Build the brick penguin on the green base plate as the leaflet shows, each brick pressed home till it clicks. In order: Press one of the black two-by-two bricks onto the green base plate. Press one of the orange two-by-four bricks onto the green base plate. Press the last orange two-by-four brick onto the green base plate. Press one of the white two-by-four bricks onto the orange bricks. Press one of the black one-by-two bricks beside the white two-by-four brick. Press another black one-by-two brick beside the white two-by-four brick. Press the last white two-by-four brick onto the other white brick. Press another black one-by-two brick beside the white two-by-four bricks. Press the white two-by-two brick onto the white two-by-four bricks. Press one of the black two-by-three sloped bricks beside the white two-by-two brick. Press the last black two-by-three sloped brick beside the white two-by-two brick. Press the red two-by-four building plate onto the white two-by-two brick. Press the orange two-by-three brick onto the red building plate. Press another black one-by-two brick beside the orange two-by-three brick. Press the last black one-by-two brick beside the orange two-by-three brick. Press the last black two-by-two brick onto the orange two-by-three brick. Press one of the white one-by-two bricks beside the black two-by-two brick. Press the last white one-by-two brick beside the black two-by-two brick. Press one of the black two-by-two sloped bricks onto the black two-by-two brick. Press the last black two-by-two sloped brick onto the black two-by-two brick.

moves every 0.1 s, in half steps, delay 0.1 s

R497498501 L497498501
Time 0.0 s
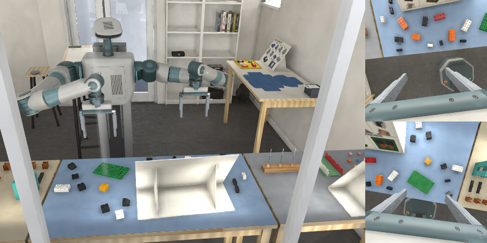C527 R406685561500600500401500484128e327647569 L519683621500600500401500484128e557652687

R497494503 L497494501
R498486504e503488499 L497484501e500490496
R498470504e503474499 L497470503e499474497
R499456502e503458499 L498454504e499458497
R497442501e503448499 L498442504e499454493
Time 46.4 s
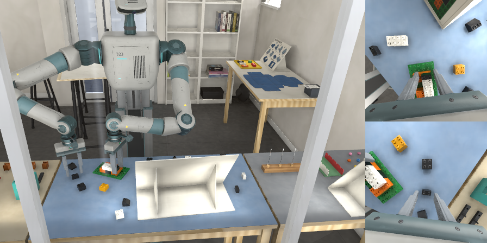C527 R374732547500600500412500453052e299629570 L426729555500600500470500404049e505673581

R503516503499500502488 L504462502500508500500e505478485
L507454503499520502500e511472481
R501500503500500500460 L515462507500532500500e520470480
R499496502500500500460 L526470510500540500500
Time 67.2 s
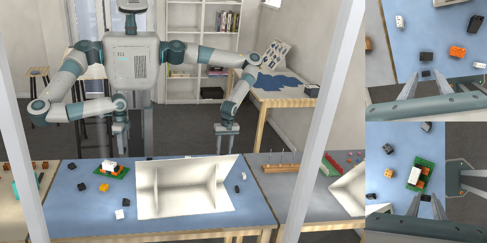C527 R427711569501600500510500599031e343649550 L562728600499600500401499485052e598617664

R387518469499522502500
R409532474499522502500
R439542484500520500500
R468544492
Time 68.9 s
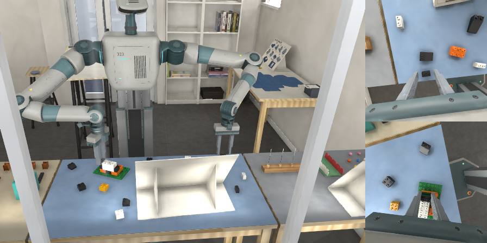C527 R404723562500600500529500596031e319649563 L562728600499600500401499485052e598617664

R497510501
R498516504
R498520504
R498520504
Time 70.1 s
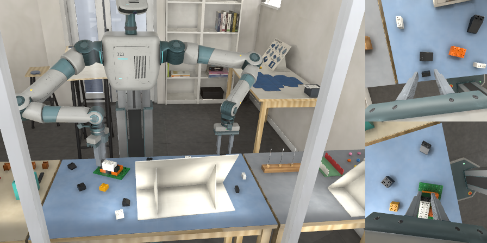C527 R404724562500600500529500596031e319650563 L562728600499600500401499485052e598617664

hold
R497500503500500500518 L500514504501496498500
Re502494496 L501528507501494498500
R497500501 L499538506
R500496500 L498534505
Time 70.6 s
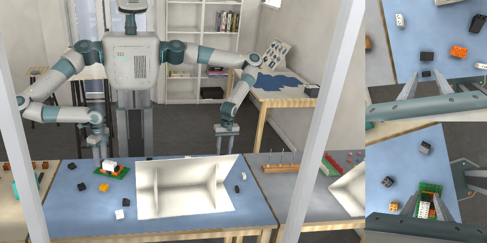C527 R403724562500600500529500596049e319650563 L563730600500600500401500483052e598617663

R499476502500502500500 L498526504498498499500
R498456495500506500500 L499516502498498499488
R495442467498514499500
R496444432500524500500 L497500501500500500460
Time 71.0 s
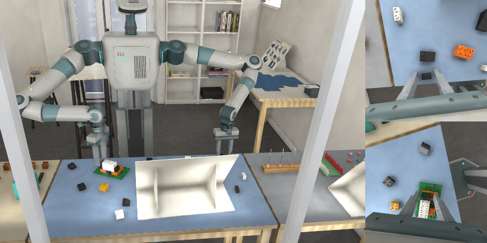C527 R404721562500600500531500595049e319648562 L563735600500600500402500482048e598620661

R500462399500530500500 L497496501500500500460
R506482380501532498503
R514500372500532500500 L497498501
R521508371500532500500e546492470
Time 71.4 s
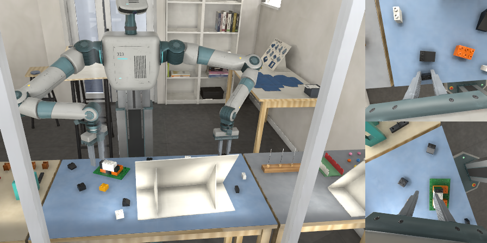C527 R404714546500600500546500589052e320643559 L563735600500600500402500481031e598620661

R531512374498532499500
R541512376498532499500 L499494502
R552514381498532499500 L499476502
R559514384497532501500 L494452499500496500500
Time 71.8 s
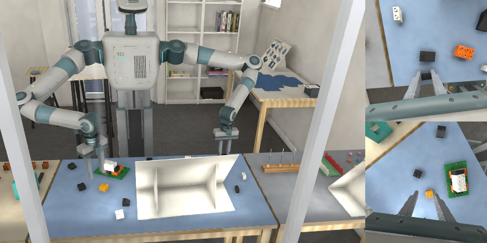C527 R409716523500600501562499578052e329642553 L563735600500600500402500482031e598620661

R568514388496532500500 L468436492500488500500
R577514394496532500500 L438432483500480500500
R584516402496532500500 L406446470500476500500e497512444
R590518409497532501500 L387462464500474500500
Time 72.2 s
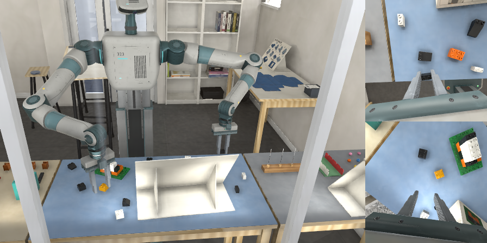C527 R420718503500600501576499564052e348643547 L558726599500600499403500476031e598617662

R586520422497532501500 L376476459500474500500
R577524436496532500500 L373484460502474501500
R559530457496530500500 L371486459500474500500
R538532473496530500500 L371486459499474502500e459548376
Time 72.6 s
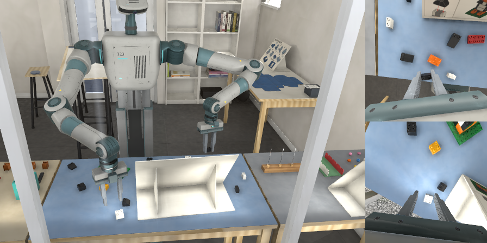C527 R436722488500600502588499548052e372643544 L538721592501600500408501460031e596624646

R518522489 L370484458499474502500
R506510496496510498500 L371484459499474502500
L370486458500474500500
L371486459500474500500
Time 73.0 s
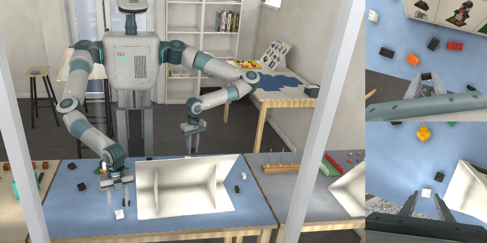C527 R441727485500600501593500536052e382644545 L515719584500600500416500446031e587632624

L371486459500474500500e412544379
L371486459499474502500e405536385
L371486459499474502500
L371486459499474502500
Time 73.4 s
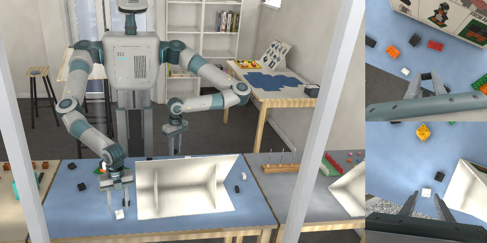C527 R441727484501600500593499536052e381644545 L493717577501600500426500433031e572641603

L371484459499474502500
L371486459500474500500
L371486459498474499500
L371486459498474499500e377516427
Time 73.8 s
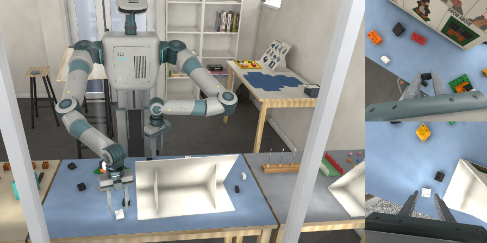C527 R441727484501600500593499536052e381644544 L470714569500600500437500422031e553647586

L373486460497474501500e378510436
R498498504 L374486458499474502500
L376494459499474502500
L381506462499474502500
